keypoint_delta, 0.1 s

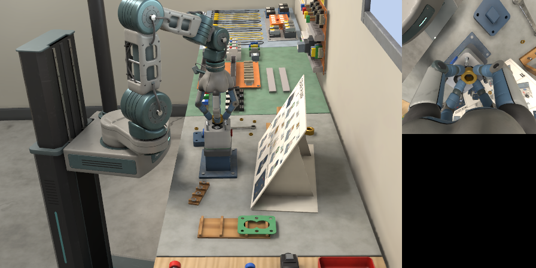R 15 738 1625, 0 100 0, 100 0 -6, 31, tips 0 -25 157, 25 0 156, 0 25 156, -23 0 156. Base. Camera 1713, -2 44 90, 100 5 0

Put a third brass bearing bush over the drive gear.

R500505500514500500484500501t500507497i487500495m500487495r511500495 B500500500
